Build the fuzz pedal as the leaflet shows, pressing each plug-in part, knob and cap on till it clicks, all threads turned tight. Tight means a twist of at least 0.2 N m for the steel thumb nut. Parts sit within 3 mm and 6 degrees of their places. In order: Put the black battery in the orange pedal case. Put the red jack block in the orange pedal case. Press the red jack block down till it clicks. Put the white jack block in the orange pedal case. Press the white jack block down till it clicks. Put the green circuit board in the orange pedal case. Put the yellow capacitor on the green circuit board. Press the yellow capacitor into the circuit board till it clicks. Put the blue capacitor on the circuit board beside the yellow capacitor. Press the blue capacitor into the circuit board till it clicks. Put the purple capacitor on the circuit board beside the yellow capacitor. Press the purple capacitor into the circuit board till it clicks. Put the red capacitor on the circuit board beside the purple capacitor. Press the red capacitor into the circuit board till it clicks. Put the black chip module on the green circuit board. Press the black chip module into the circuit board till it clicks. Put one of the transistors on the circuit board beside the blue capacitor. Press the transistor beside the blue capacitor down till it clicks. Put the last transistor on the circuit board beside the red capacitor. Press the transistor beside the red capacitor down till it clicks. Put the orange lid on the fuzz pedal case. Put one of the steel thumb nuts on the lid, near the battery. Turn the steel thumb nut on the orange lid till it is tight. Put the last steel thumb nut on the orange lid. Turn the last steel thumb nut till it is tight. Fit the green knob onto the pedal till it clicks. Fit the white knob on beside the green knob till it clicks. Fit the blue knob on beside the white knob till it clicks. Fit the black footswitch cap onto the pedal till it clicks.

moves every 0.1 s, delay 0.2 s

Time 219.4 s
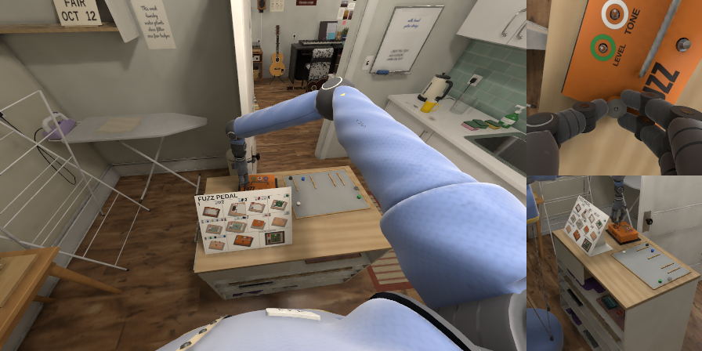C547 R469696423499600500524500403012t500481674i515517676m485515676e555555382

R500498498500552499500t500518492i500486495
R500498498500551500500
R500499497500550500500e506521497
R500499497500550500500t500509497i500493498m500493498
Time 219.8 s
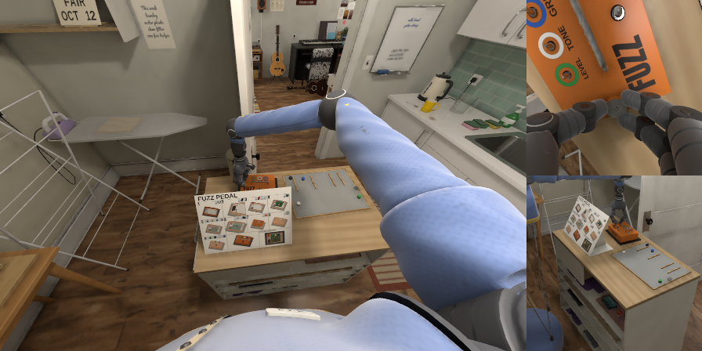C547 R469696423500600499448500415012t500481674i515517676m485515676e559564381

R499499497500550499500t500501500i500501500m500499500
R499499497500534499500t500499500i500502500m500501500
R499499498501495500500t500499500m500501500e496499501
R499499499500463500500
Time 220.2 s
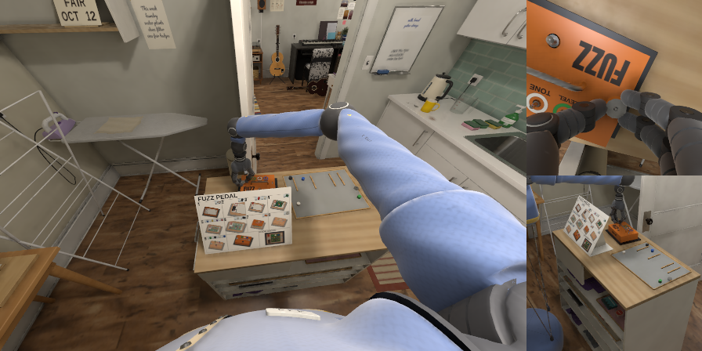C547 R469696422500600499404500471015t500479675i515517677m485516677e562572380

R499499499500451500500
R498499499500450500500t500500499m500500499e492483502
R498499499500450500500
R498499499500449500500t500501499
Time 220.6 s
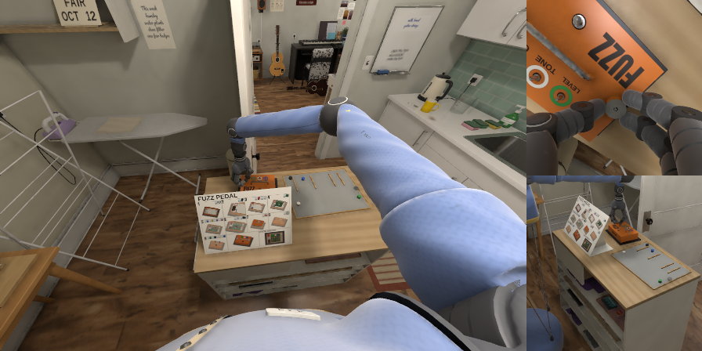C547 R469696423500600500438500422018t500478675i515519677m485518677e560566381

R499498500500448500500e487480502
R499498499500448500500t500497501i500503501m500504501
R498498499500448500500t500506499i500495499m500496499
R499499499500449500500t500515495i500487496m500488497
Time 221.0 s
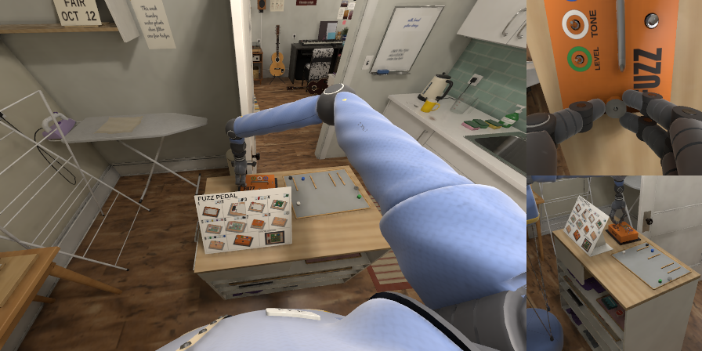C547 R469696423500600499501499400019t500478674i515520677m485518676e557560382

R500499499500476500500t500521492i500483494m500484495
R500498499500517500500m500486495e501508500
R500498499501544500500t500520492i500485495m500485495
R500499499501552500500t500519492
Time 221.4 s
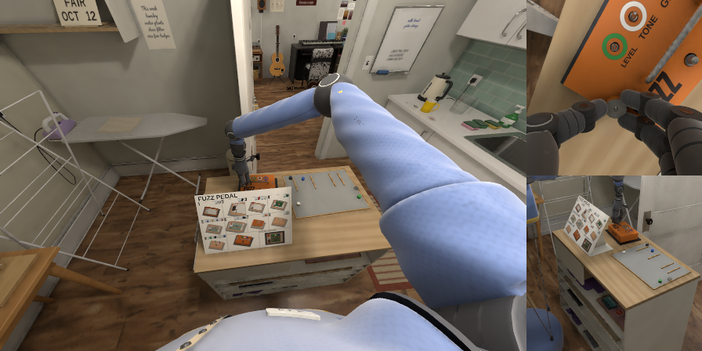C547 R469696423500600499540499408012t500481674i515516676m485516676e554554382

R501499498500552500500t500518493
R500499498500552500500t500516493i500486495m500486495e507522498
R500499498500552500500t500515494i500488496m500488496
R500499498501551500500t500514494i500490496m500489496
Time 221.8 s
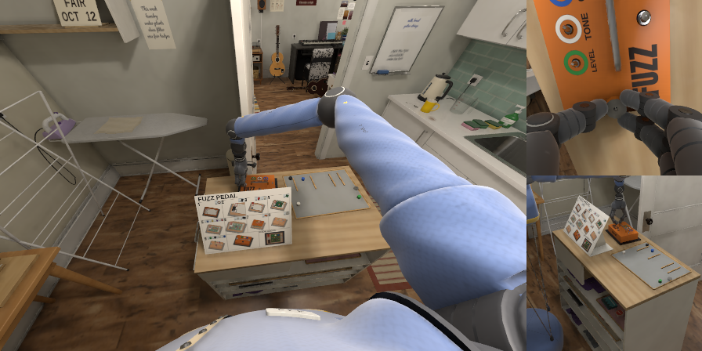C547 R469696423500600499463499407012t500481675i515516677m485515677e559563381

R500499498500549499500t500510496i500493497m500493497
R499499498500549499500t500503499i500498499m500498499e500520497
R499499497500545500500t500499500i500501500m500501500
R499499498500512500500t500498500i500502500m500502500
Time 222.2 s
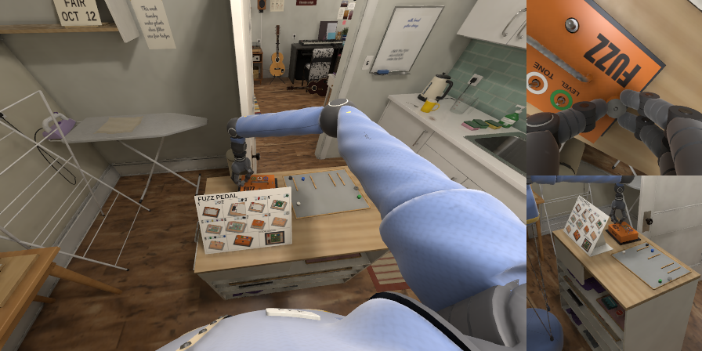C547 R469696423500600499409500458014t500480675i515517677m485516677e562572380

R499499499500474500500t500498500i500502500m500502500e493491502
R499499499500454500500
R499499500500450500500i500501500
R499499499500450500500
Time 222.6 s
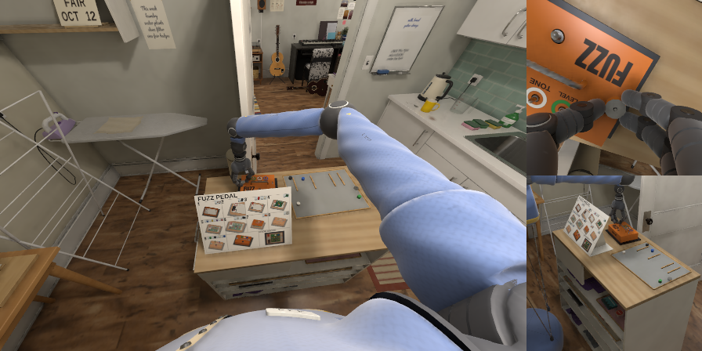C547 R469696423500600499419499441019t500477675i515519677m485518677e561569381

R498499500500448500500e488480502
R498499500500448500500
R498499500500449500500
R499499499500449500500t500502501i500502501m500502501
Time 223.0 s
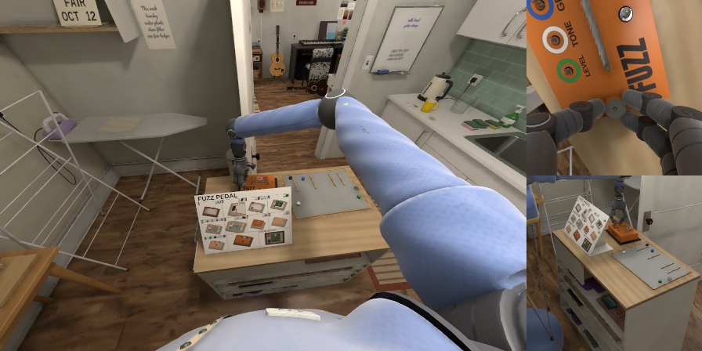C547 R469696423500600499484499401019t500477675i515519677m485518677e557561382

R499499499500448500500t500504499i500496499m500497499e488480501
R499499499500461500500t500512496i500489497m500490497
R500499498500500500500t500520491i500482493m500482493
R500499499500535501500t500520491m500484494
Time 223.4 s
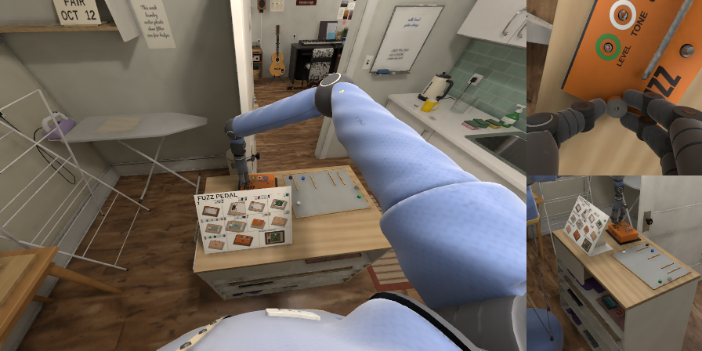C547 R469693423500600500551499414015t500480675i515518677m485517677e553549382

R501499499500550501500e510523500
R501498499500552500500t500518492i500486495m500486495
R500499498501553499500t500517494i500487496m500488496
R500498498501553499500t500516494
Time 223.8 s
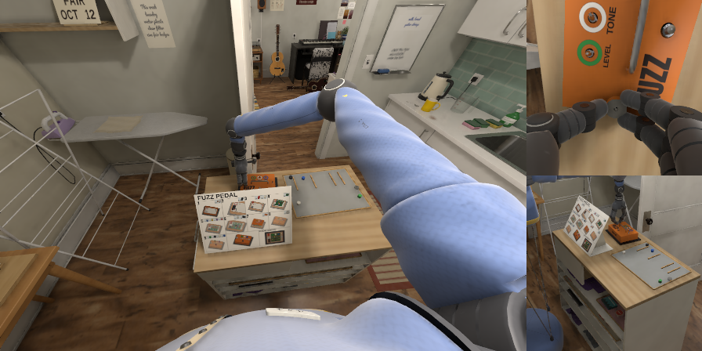C547 R469695423499600499501499400012t500481674i515516676m485516676e557557382

R500499498500551500500t500515494i500489496m500489496
R500499498500550500500t500513495i500490497m500491497e505520497
R500499497500550500500t500506498i500496499m500496499
R499499497500550499500t500499500i500501500m500500499
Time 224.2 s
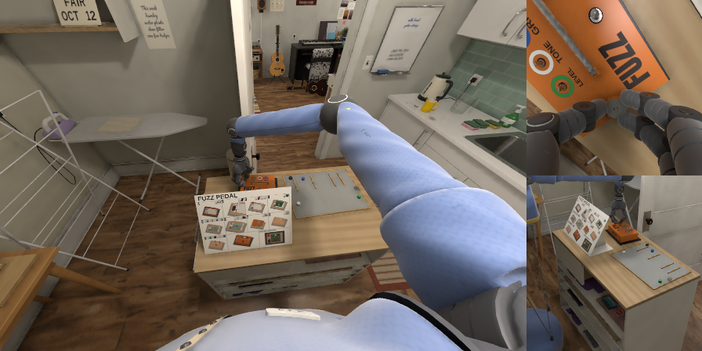C547 R469696423500600500423499436013t500481675i515516677m485516677e561569381

R499499498500527499500t500498500i500502500m500501500
R499499498500487500500t500498500i500503500m500502500e496494501
R499499499500460500500m500502500
R499499499500451500500t500499500
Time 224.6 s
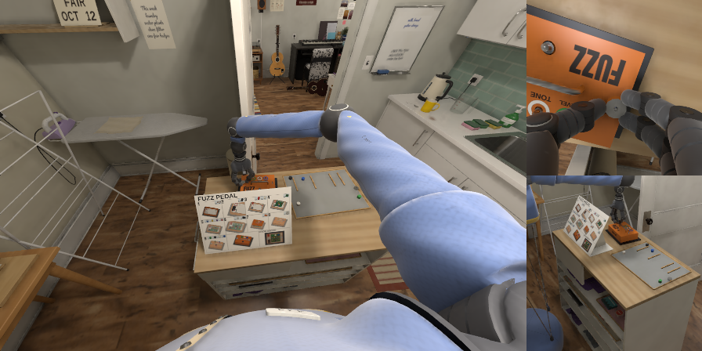C547 R469696422500600499407500464017t500478675i515518677m485517677e562572380

R498499499500449500500
R498499500500449500500
R498499500500449500500e488481502
R499499500500448500500
